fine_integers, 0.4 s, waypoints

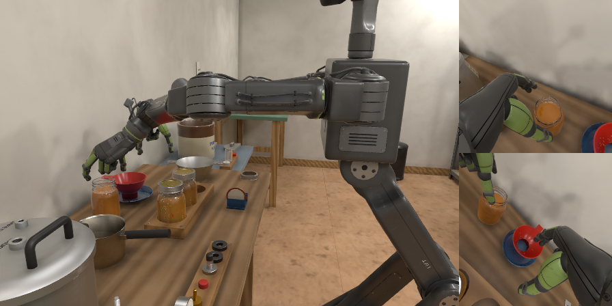R 640 -83 176, -3 0 -100, 97 25 -3, 89, tips 15 -5 124, 24 99 125, 6 98 126, -10 41 66, -21 39 59. L 709 118 163, 33 -27 -90, -64 -77 0, 90, tips 15 5 125, 23 -100 126, 6 -99 125, -10 -40 66, -21 -39 60. Base. Camera 166 1009 500, 19 -94 -27, -98 -20 1
63990,-8328,17636,-19034,-24679,339,8851,1519,-517,12412,2378,9869,12538,620,9799,12556,-989,4076,6554,-2145,3897,5946,70904,11797,16305,27553,-9941,6175,8981,1484,545,12465,2338,-9952,12577,608,-9919,12540,-979,-4040,6647,-2145,-3886,5975,0,0,0

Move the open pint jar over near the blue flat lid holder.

64009,-8338,17622,-19030,-24675,356,8865,1538,-538,12414,2366,9922,12527,613,9898,12544,-991,4060,6483,-2071,3921,5928,72170,10409,12058,27551,-9956,6201,8990,1502,613,12453,2331,-9869,12571,610,-9933,12540,-982,-4051,6650,-2112,-3916,6018,10,-3,-2
